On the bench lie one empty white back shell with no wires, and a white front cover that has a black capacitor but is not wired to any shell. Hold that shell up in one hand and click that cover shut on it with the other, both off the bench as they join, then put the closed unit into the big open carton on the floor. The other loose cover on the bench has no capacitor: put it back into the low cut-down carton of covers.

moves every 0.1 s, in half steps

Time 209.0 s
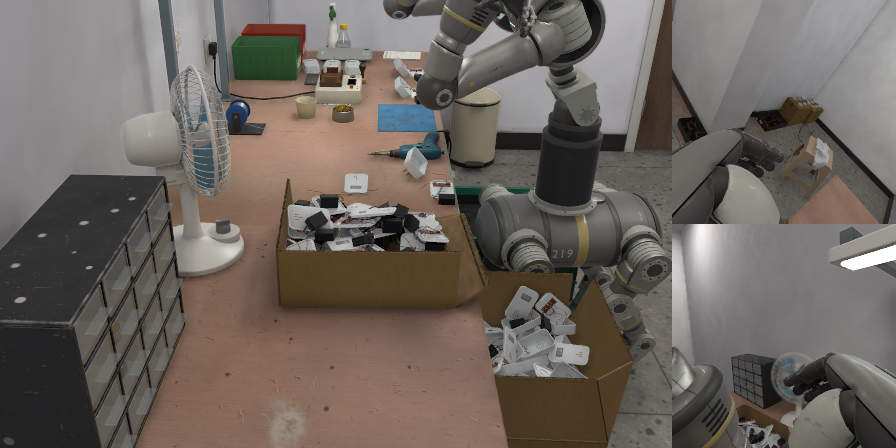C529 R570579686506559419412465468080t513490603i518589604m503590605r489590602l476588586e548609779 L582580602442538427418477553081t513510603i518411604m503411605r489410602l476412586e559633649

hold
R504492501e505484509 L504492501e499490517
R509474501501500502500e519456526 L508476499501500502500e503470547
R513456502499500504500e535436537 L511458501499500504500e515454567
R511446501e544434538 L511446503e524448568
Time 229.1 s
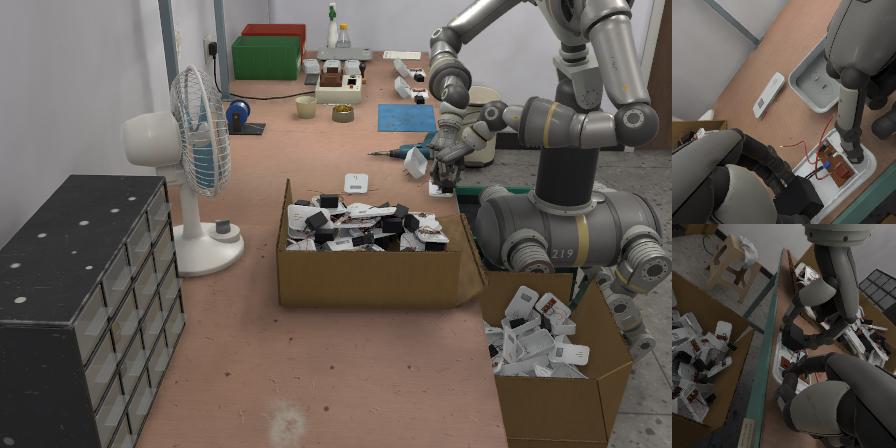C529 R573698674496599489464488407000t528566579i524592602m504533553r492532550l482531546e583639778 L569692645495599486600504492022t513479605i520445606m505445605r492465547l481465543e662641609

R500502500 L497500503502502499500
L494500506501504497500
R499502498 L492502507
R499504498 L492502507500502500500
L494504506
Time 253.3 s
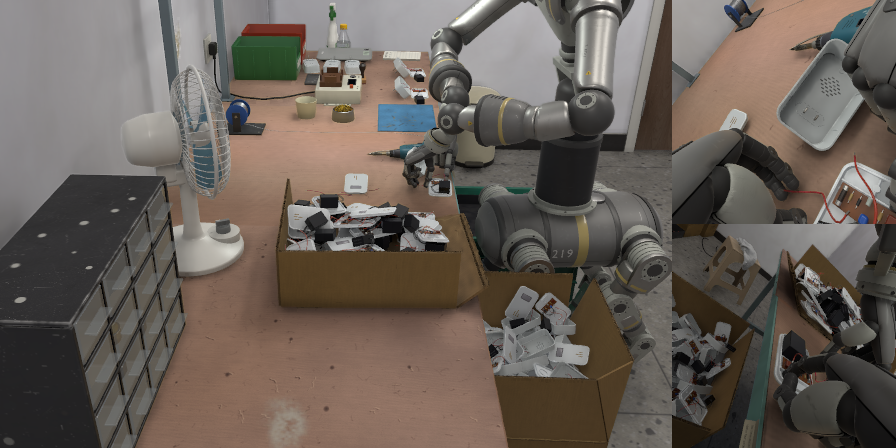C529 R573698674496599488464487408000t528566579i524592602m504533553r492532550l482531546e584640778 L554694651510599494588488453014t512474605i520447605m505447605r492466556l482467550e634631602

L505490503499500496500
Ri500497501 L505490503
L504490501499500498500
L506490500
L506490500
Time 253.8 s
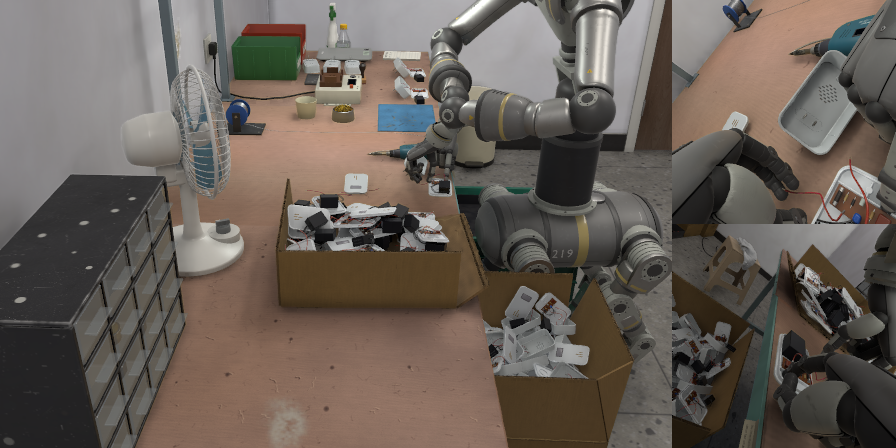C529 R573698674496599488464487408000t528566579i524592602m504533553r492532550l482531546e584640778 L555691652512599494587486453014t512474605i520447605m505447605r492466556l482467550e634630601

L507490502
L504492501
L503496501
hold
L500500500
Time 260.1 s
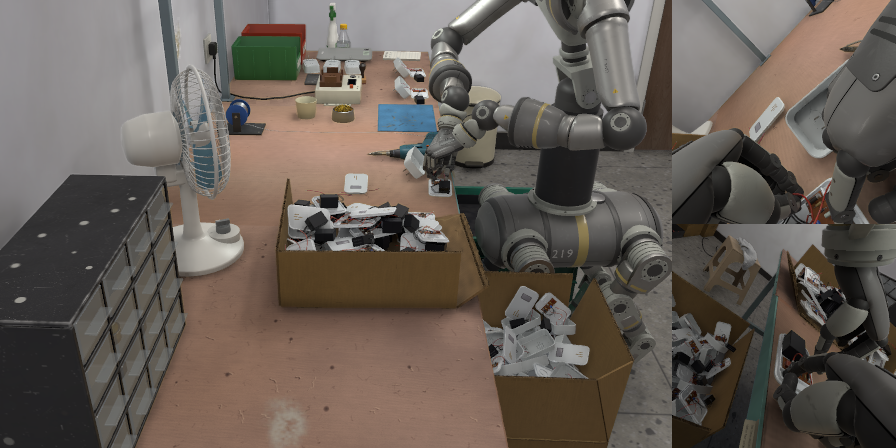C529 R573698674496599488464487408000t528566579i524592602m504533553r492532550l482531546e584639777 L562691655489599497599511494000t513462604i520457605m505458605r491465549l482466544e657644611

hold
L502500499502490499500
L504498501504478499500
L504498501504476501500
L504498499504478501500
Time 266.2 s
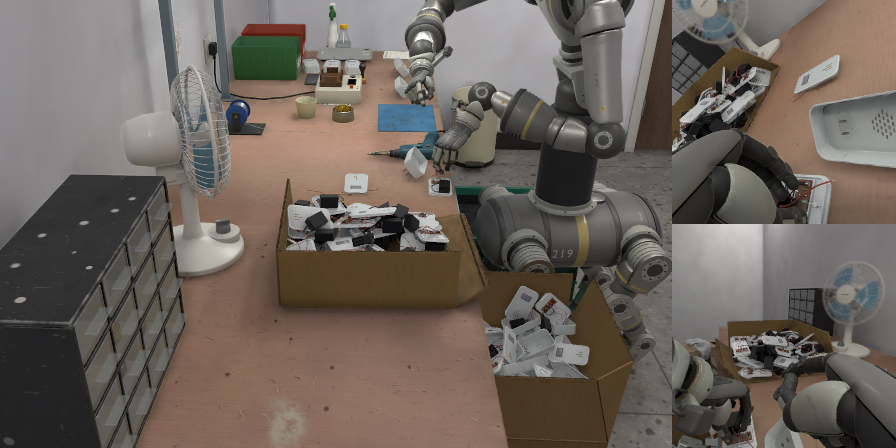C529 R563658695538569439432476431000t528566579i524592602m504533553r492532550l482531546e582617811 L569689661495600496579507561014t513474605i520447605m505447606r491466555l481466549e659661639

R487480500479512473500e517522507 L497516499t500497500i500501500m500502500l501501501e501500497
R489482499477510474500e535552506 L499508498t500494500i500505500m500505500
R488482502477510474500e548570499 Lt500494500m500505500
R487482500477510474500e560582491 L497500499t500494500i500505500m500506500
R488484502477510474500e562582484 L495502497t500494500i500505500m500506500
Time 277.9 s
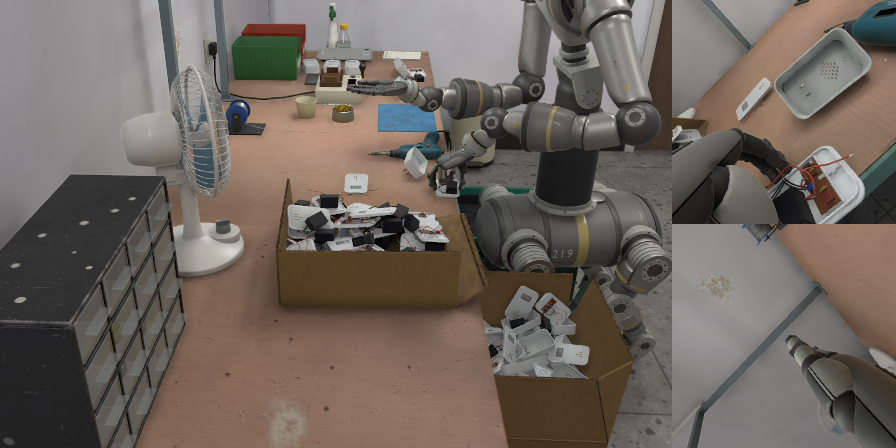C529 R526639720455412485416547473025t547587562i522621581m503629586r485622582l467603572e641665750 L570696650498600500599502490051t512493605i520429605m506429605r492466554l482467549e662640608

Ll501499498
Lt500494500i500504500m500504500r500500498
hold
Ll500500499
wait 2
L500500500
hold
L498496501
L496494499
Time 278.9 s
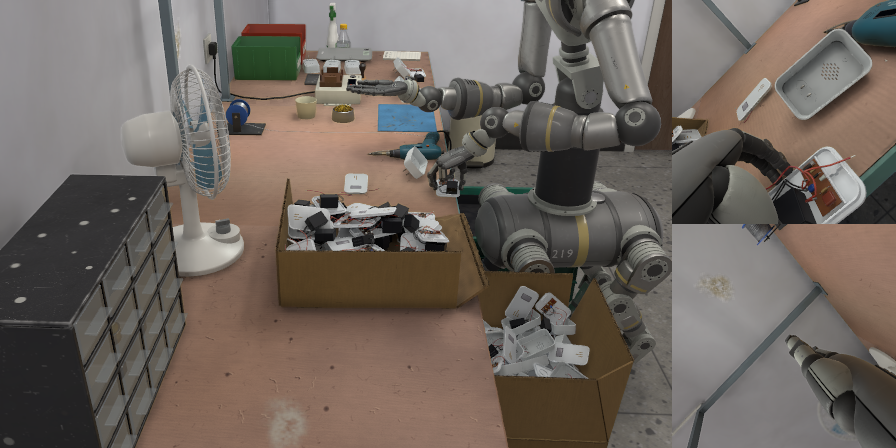C529 R526639720455412485416547473025t547587562i522621581m503629586r485622582l467603572e641665750 L570695650498600500599502490050t512493605i520431606m506431605r492466551l482466546e662640608

L492492501t501493499
L492492501
L494494500m500504499
L496496499t500492500i499505500m500505499
hold
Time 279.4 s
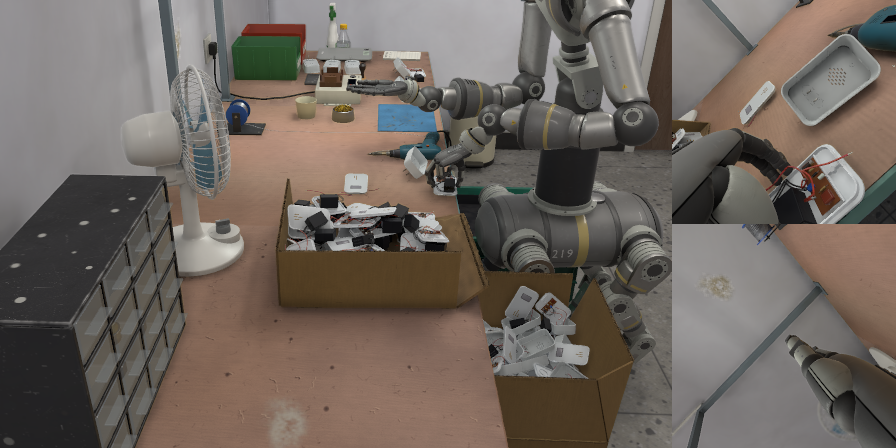C529 R526639720455412485416547473025t547587562i522621581m503629586r485622582l467603572e641665750 L568694650498600500599502490049t513492605i520431606m506431605r492466551l482466546e661640608

L498500501
hold
Lt500493499i500503499m499505499r499499499
Lt500492499i500503499l500500499
L496498499t500491499i500504499m500506499r500499498
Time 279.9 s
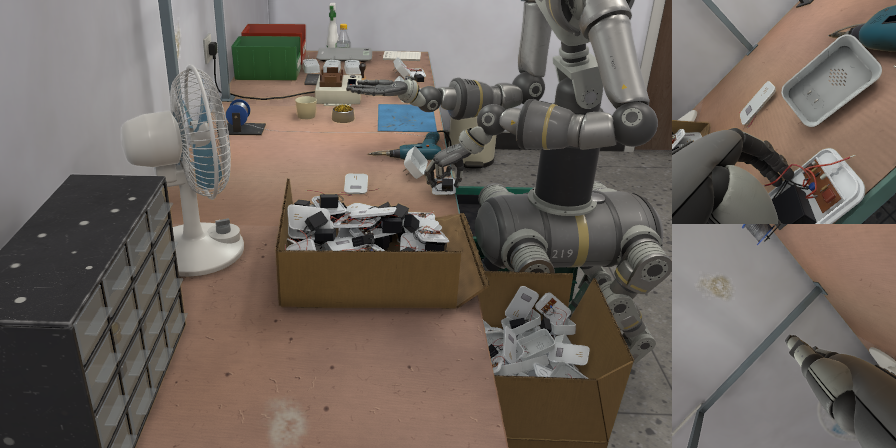C529 R526639720455412485416547473025t547587562i522621581m503629586r485622582l467603572e641665750 L568694650498600500599502490043t513490605i519436605m505432605r491465551l482466546e660640608

L491494499t500490499m500507499l500499498
L485490499t501489499i500503500m500508499r500499498
L479486500t501488498m500509498
L481488500t501488498r500499498l500500499
L487492500t500485497i500505499m500513497
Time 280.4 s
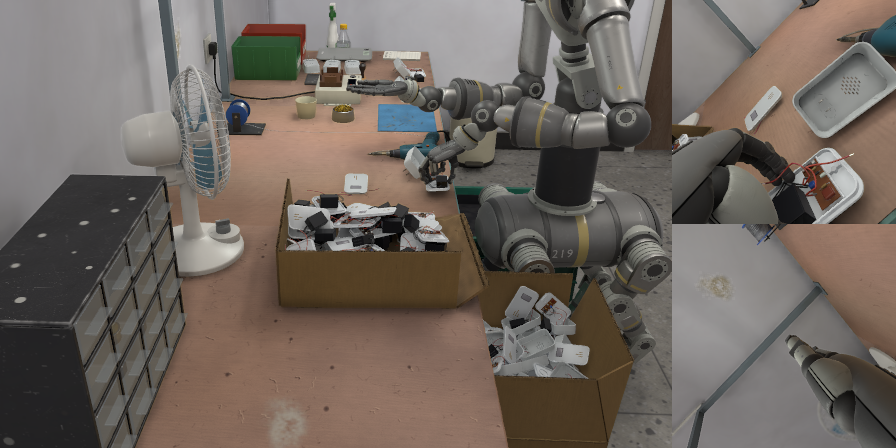C529 R526639720455412485416547473025t547587562i522621581m503629586r485622582l467603572e641665750 L564691649498600500599502490040t513487604i519439605m505431606r492464548l482465544e657641608

Li500505499m500514497
Lt500486498l500499499
Lt501492499i500506499m500507499
Lt501491499i499507499
Lt501491498i499507499
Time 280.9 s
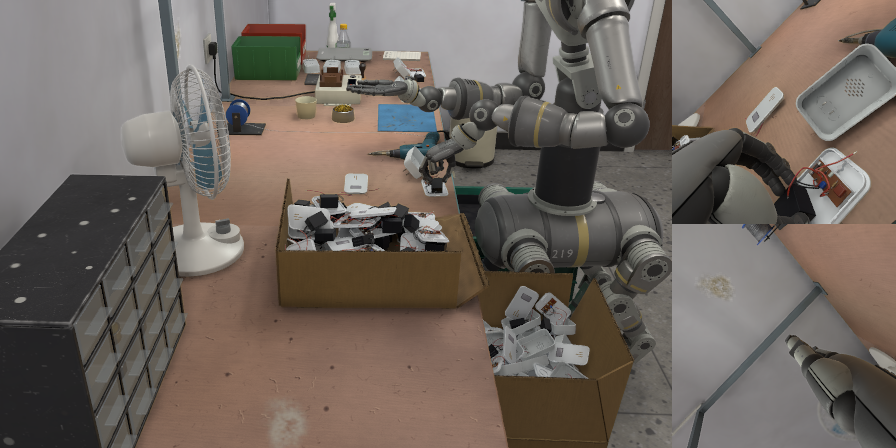C529 R526639720455412485416547473025t547587562i522621581m503629586r485622582l467603572e641665750 L563690649498600500599502490023t513478604i520443604m505443604r492464547l481465543e656641608

Lt501489497i499508499m500506499
Lt501488497
L500500500499498498500
L501500502499494498500
L502502506500488500500
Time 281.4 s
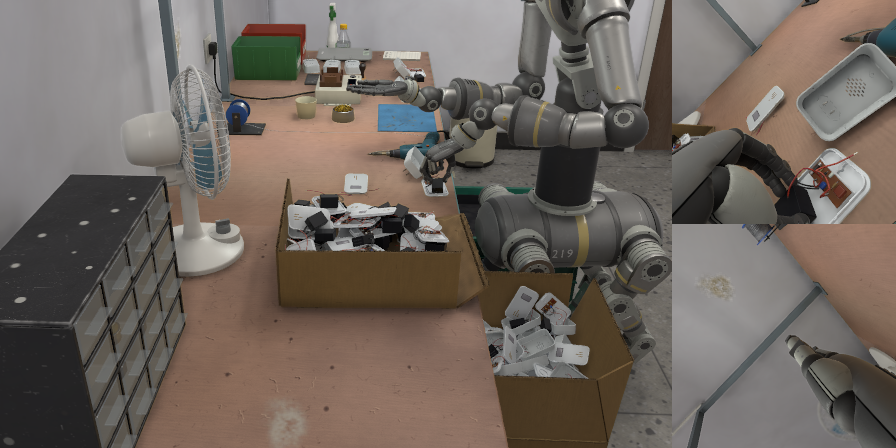C529 R526639720455412485416547473025t547587562i522621581m503629586r485622582l467603572e641665750 L563690650499600500600501492022t513479604i520444605m505444604r492464547l481465543e656641609

L505502509499484498500
L506502511501484497500
L504506507501488497500
L504508505499492498500
L503508503
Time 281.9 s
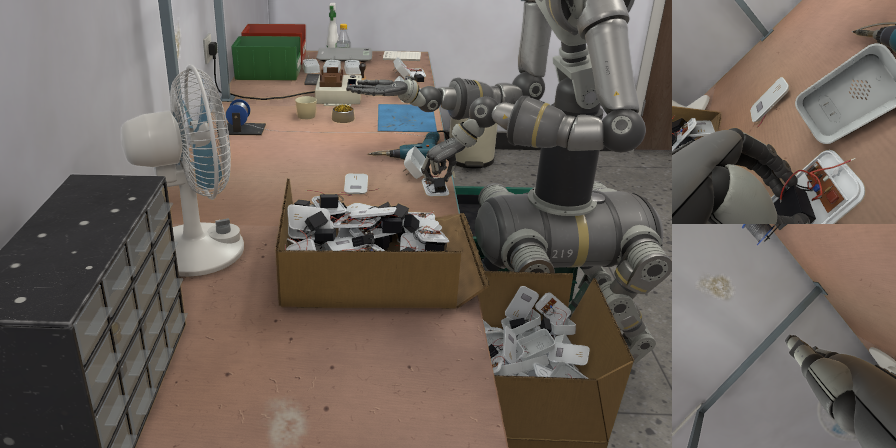C529 R526639720455412485416547473025t547587562i522621581m503629586r485622582l467603572e641665750 L565692652500600500600500504022t513479604i520444605m505444604r492464547l481465543e657646614

hold
hold
hold
Lt501494499i500503499m500502500
Lt500501500i500499500m500501500
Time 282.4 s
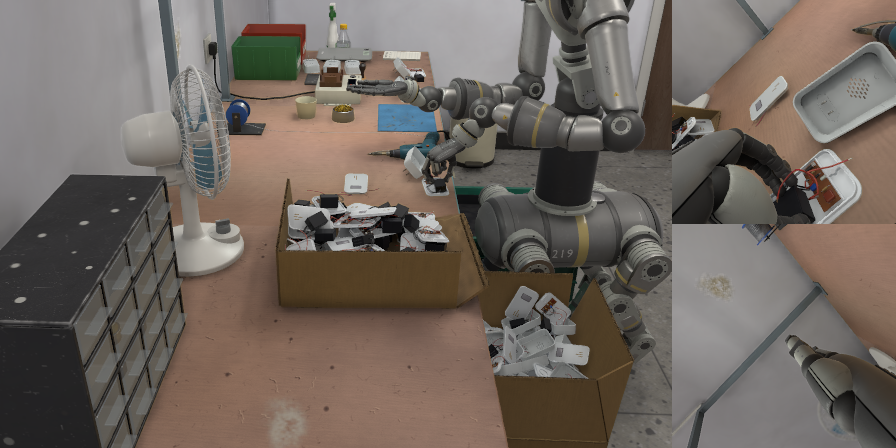C529 R526639720455412485416547473025t547587562i522621581m503629586r485622582l467603572e641665750 L565692652500600500600500504023t513479604i520443605m505444604r492464547l481465543e657646614

Lm500499500
Li500499500
L500502500t500500499i500499500m500499500
Lt500501500i500498500m500498500
Lt500505500i500494500m500494500r500500501l500500501
Lt500506501i500493500m500491501r500502503l500502502
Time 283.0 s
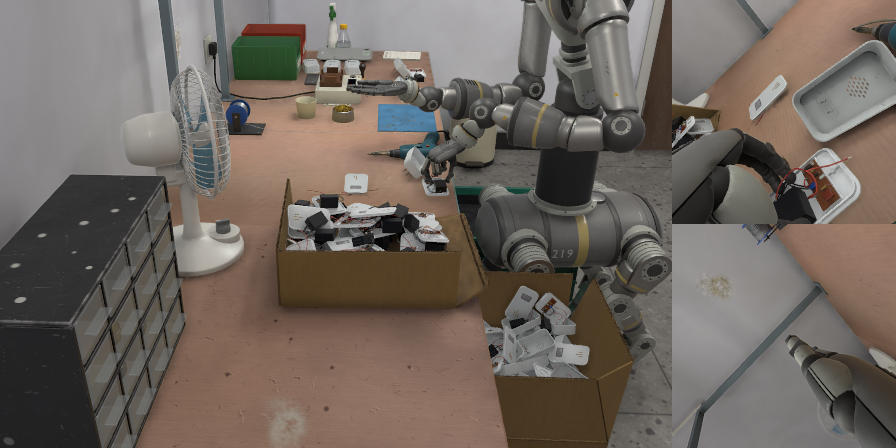C529 R526639720455412485416547473025t547587562i522621581m503629586r485622582l467603572e641665750 L565692652500600500600500504032t513483604i520439605m505439604r492464548l481465543e658646614

Lm500494501r500503504l501502505
Lr500501504l500501503
Lr500500503l501502503
Lr500500503l501501502
Ll501501502
hold
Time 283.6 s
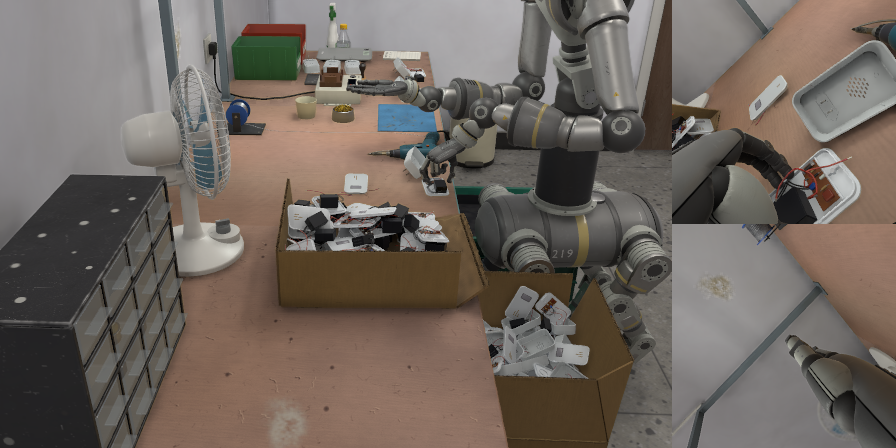C529 R526639720455412485416547473025t547587562i522621581m503629586r485622582l467603572e641665750 L565692652500600500600500504040t513487605i520435605m505435605r492466555l482468549e658646614

Lr500500502l500500501
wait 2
L501500497
L503502497501500502500
L505504496
L509506495499500504500
L511506494500500506500
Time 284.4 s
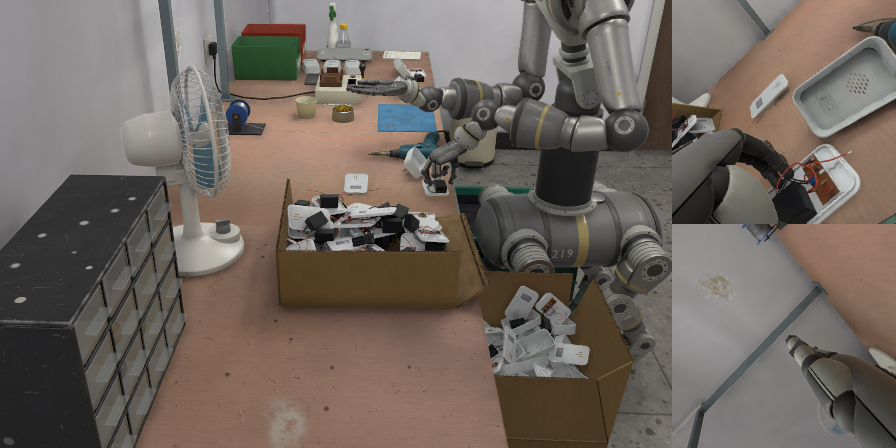C529 R526639720455412485416547473025t547587562i522621581m503629586r485622582l467603572e641665750 L566693651498600500600502504040t513487605i520435605m505435605r492466556l482468550e660646614

L511508496500500506500
L512506498500502506500
L516506497499504504500
L516506497500504506500
L515504500501504508500
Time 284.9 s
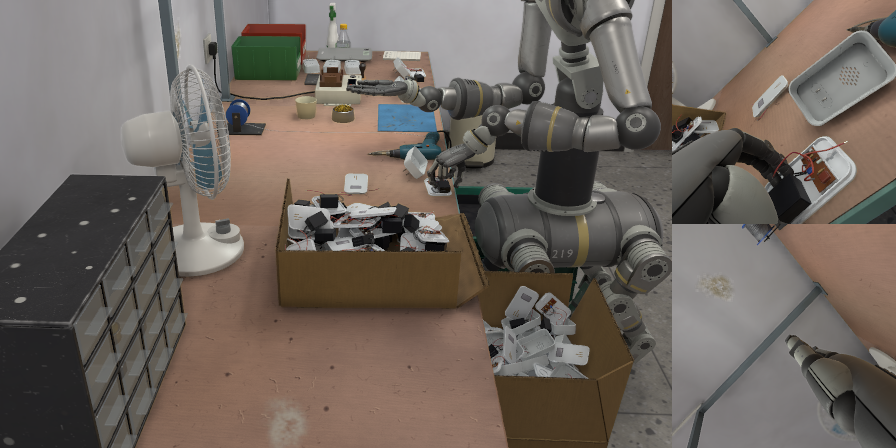C529 R526639720455412485416547473025t547587562i522621581m503629586r485622582l467603572e641665750 L569694650492600500600508502040t513487605i520434605m505435605r492466556l482468550e666644613

L513504500499504509500
L510506499499502511500i500501500
L508506499500502515500
L510506499500502515500
L510506499500502515500i500502500e528498510
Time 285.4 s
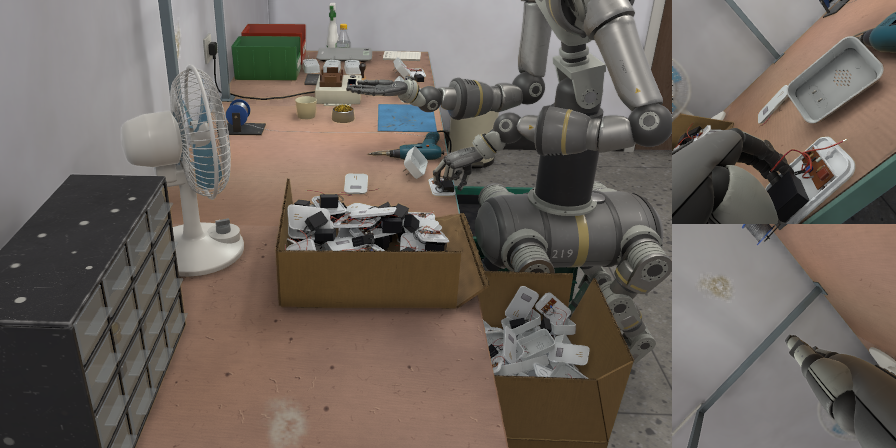C529 R526639720455412485416547473025t547587562i522621581m503629586r485622582l467603572e641665750 L572695650480598500598520499040t513487605i520434605m505435605r492466556l482468550e674643616

L508506498500502515500
L506504498499502511500
L506504500498502507500
L504504499499500504500
L500502500501500502500
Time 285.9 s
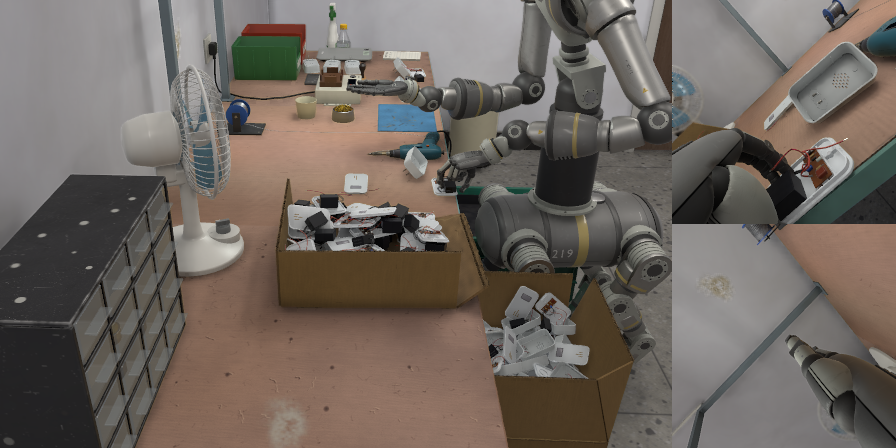C529 R526639720455412485416547473025t547587562i522621581m503629586r485622582l467603572e641665750 L573696650471596500596529498040t513487605i520434605m505434605r492466556l482468550e679643618

Li500502500
hold
hold
L500502500501500502500
L500504500501500508500
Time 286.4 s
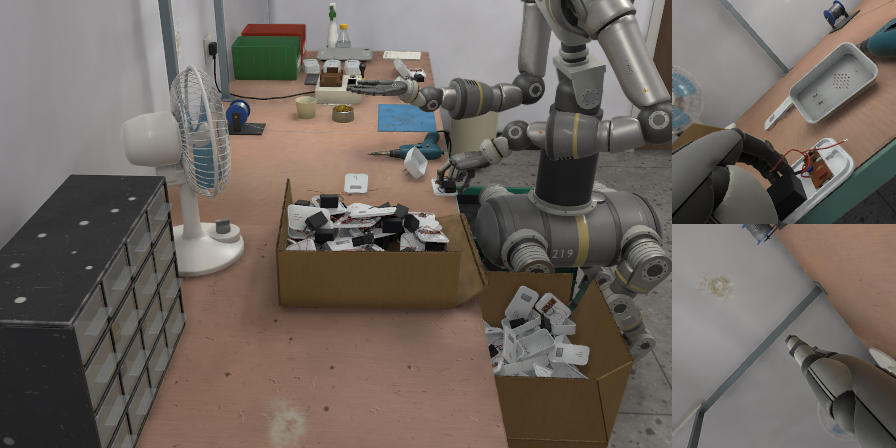C529 R526639720455412485416547473025t547587562i522621581m503629586r485622582l467603572e641665750 L573696650470595501595530498040t513487605i520435605m505434605r492466556l482468550e679643619

L501504502499500511500
L503504501499500509500
L502502499500500506500
L500502500
hold
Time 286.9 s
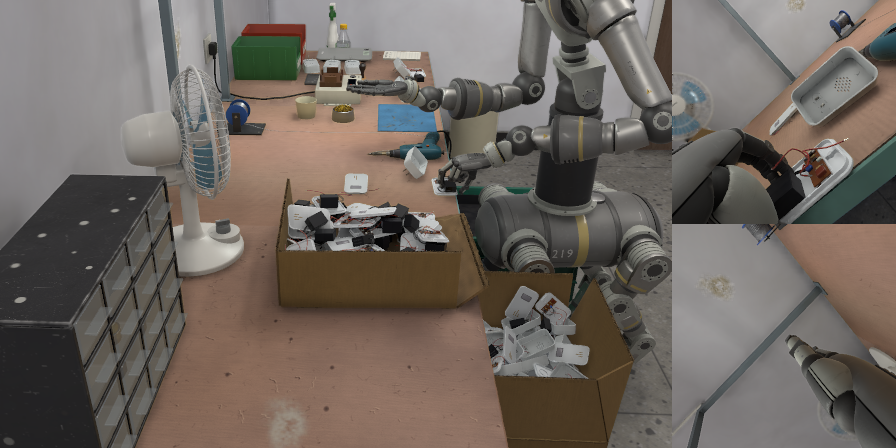C529 R526639720455412485416547473025t547587562i522621581m503629586r485622582l467603572e641665750 L573696650463593501593537498040t513487605i520435605m505434605r492466556l482468550e683645623

hold
Lt500499500
Lt500496500i500504500m500504500
Lt500495500i500505500m500505500
Lt500495500i500502500m500505500
Lt500495500i500499500m500499500
Lt500496500
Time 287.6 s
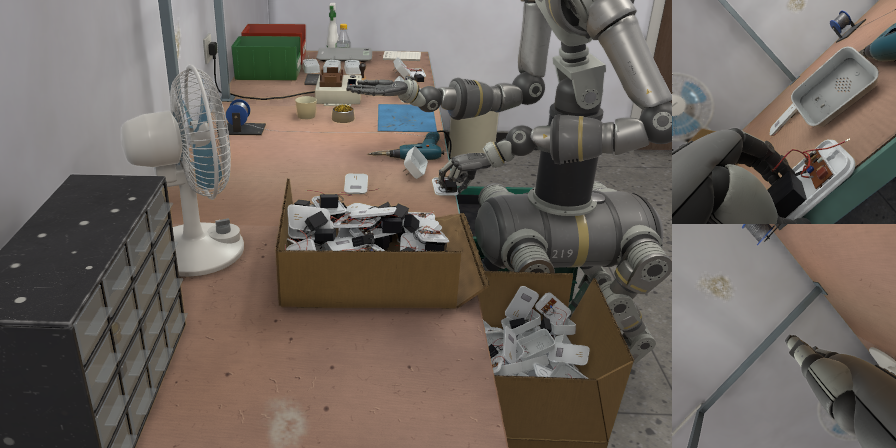C529 R526639720455412485416547473025t547587562i522621581m503629586r485622582l467603572e641665750 L573696650463593501593537498033t513481605i520435605m505436605r492466556l482468550e683645623

Lt500499500i500502500m500502500
Lt500495499i500505500m500505499r500500499
Lt500490497i499507499m500508498r500500497l500500498
Lt501488497i499507499l501500498
Li499508498
Li500508499r500500498l501499498
Lr500500498
Lr500500498l500500498
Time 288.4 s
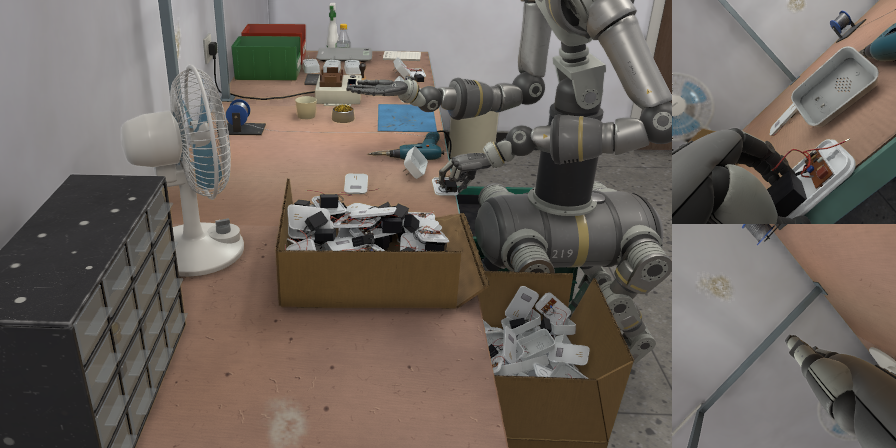C529 R526639720455412485416547473025t547587562i522621581m503629586r485622582l467603572e641665750 L573696650463593501593537498030t513481604i520437605m506439605r492466551l483467546e683645623

L500500500r500500498l500500498
L498498501
L498494501r500500498l500499498
L496488499t500492498i499505499m499504499r499500498
L494486500r499499498
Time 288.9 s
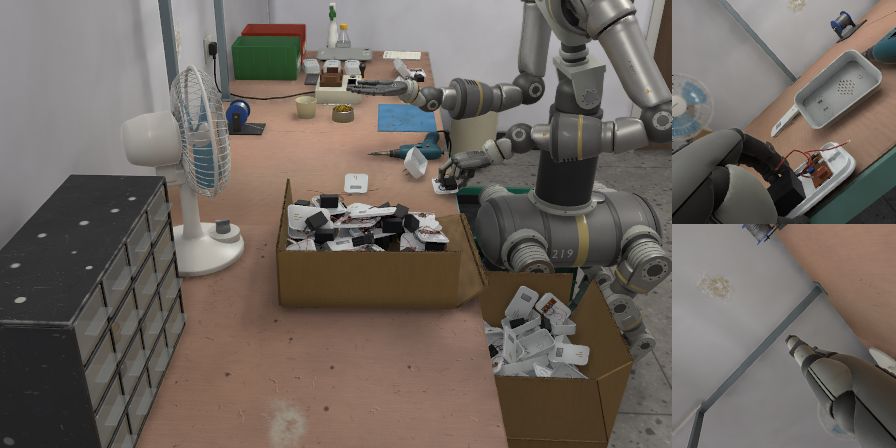C529 R526639720455412485416547473025t547587562i522621581m503629586r485622582l467603572e641665750 L573694650463593501593537498029t513481604i520438605m505439605r492466549l482466544e682645622

L492486501l500499499
L494490500r500499499
L494492500
hold
hold
L500500500
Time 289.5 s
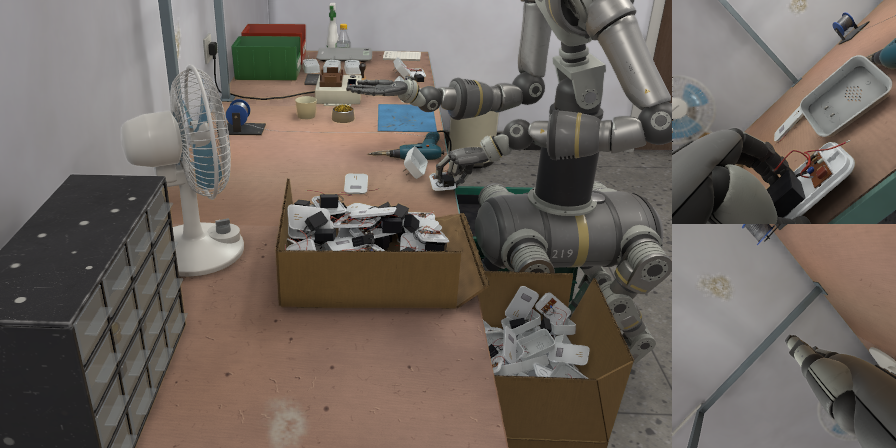C529 R526639720455412485416547473025t547587562i522621581m503629586r485622582l467603572e641665750 L571692650463593501593537498029t513481604i520438605m505439605r492465547l482465543e681644621

L497498499
L493496498
L489494497
L486492496
L486490496
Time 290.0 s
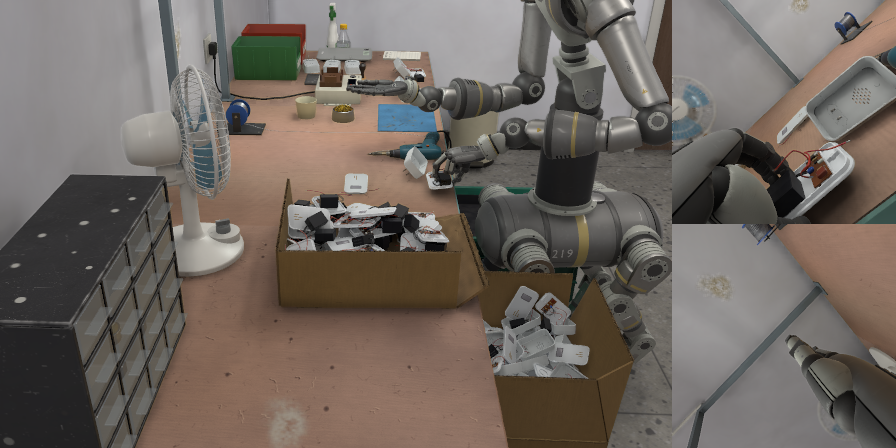C529 R526639720455412485416547473025t547587562i522621581m503629586r485622582l467603572e641665750 L568691649463593501593537498029t513481604i520438605m505439605r492465547l482465543e679644619

L486490496
L489492497
L491496499
L496498499
hold
hold
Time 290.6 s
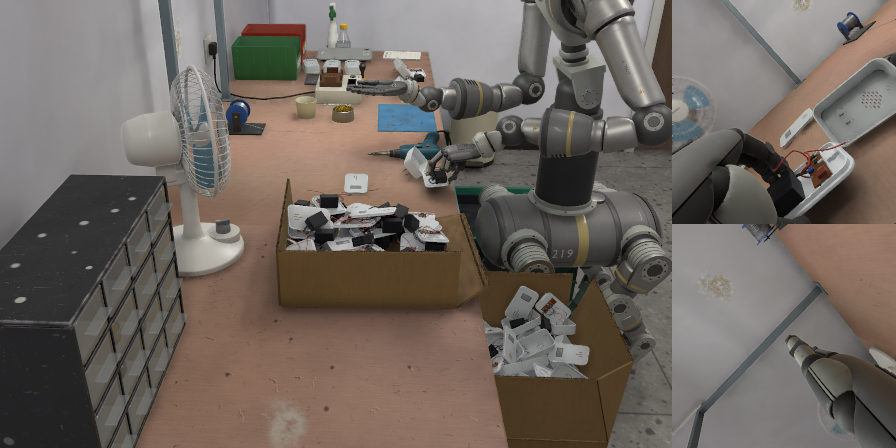C529 R526639720455412485416547473025t547587562i522621581m503629586r485622582l467603572e641665750 L566689649463593501593537498029t513481604i520438605m505439605r492465547l482465543e676644618

L500492500
L500482500
L500470500
L497460503
L488452510
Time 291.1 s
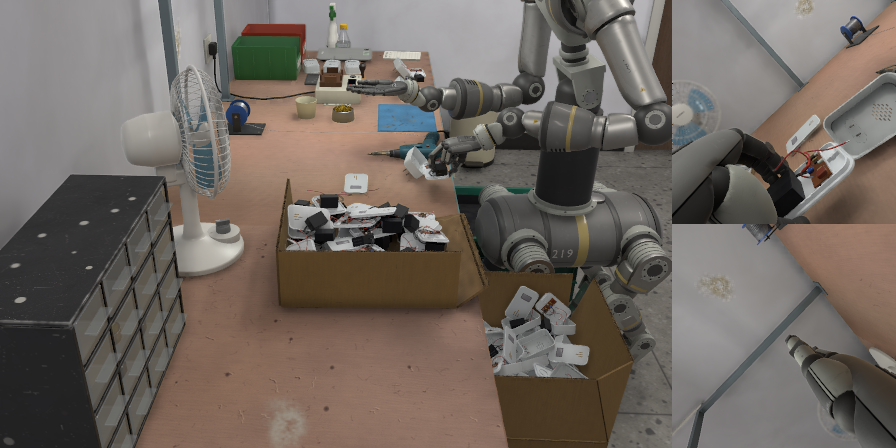C529 R526639720455412485416547473025t547587562i522621581m503629586r485622582l467603572e641665750 L566683649463593501593537498029t513481604i520438605m505439605r492465547l482465543e675643615

L477446520501498502500e469500487
L467448529e455514498
L459450536501498502500
L453452542501498504500
L448450546
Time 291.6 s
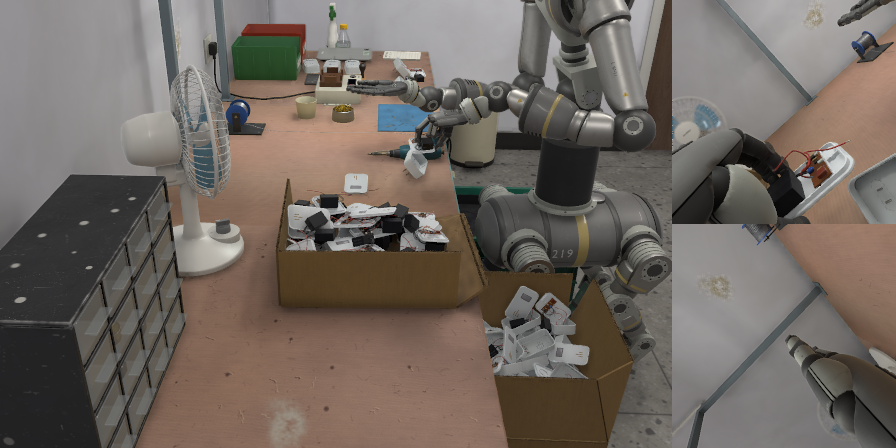C529 R526639720455412485416547473025t547587562i522621581m503629586r485622582l467603572e641665750 L556669657461592501592539500029t513481604i520438605m505439605r492465547l482465543e662648617

L448454546499498504500
L444458543
L442462542501498504500
L438464541501498504500
L435470540499498504500
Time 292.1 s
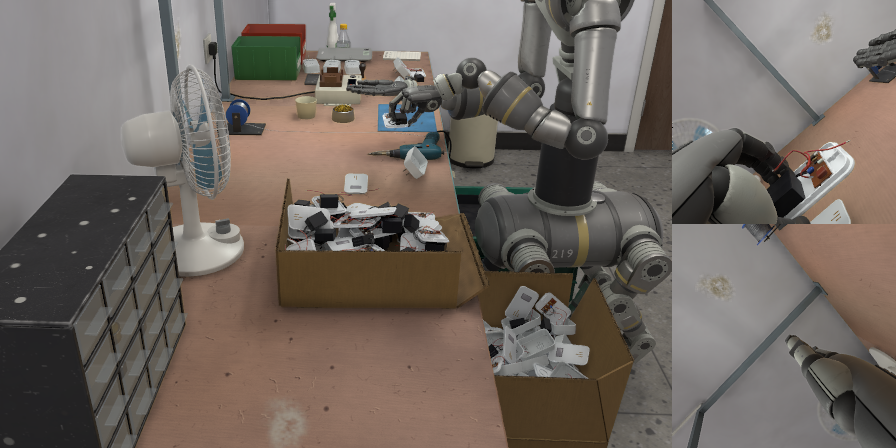C529 R526639720455412485416547473025t547587562i522621581m503629586r485622582l467603572e641665750 L540657670458591500591542501029t513481604i520438605m505439605r492465547l482465543e641656628

L436474537499498504500
L445478539501498504500
L456482541501498504500
L472490538e465502534
L486494534e476500524
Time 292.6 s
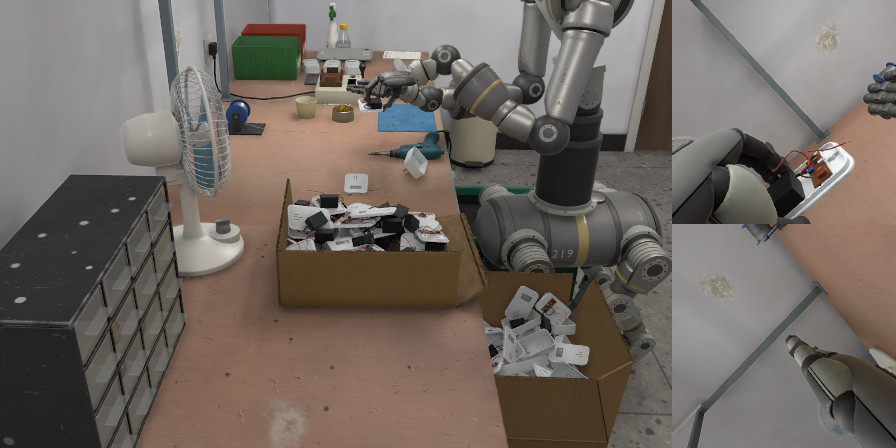C529 R526639720455412485416547473025t547587562i522621581m503629586r485622582l467603572e641665750 L526652681456590499590544503029t513481604i520438605m505439605r492465547l482465543e624658641

L493498525
L497500518
L501500508
hold
hold
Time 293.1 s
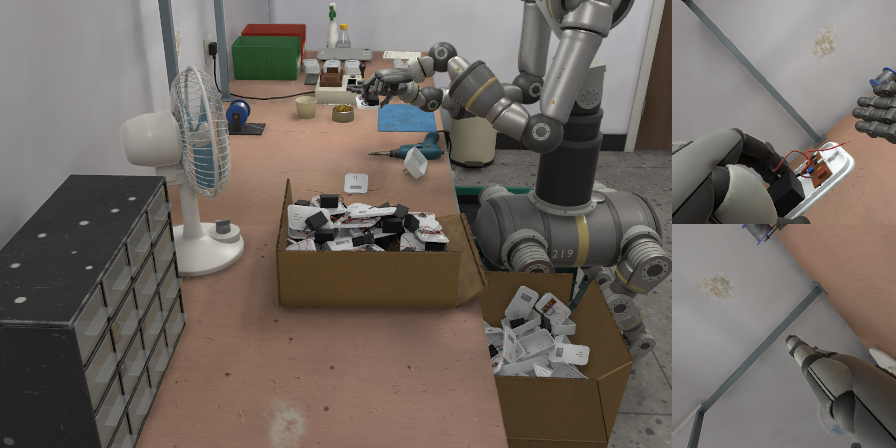C529 R526639720455412485416547473025t547587562i522621581m503629586r485622582l467603572e641665750 L525652685455589499589545503029t513481604i520438605m505439605r492465547l482465543e623658643

hold
L502502506
L506504511
L508508518
L509508522
L506508519
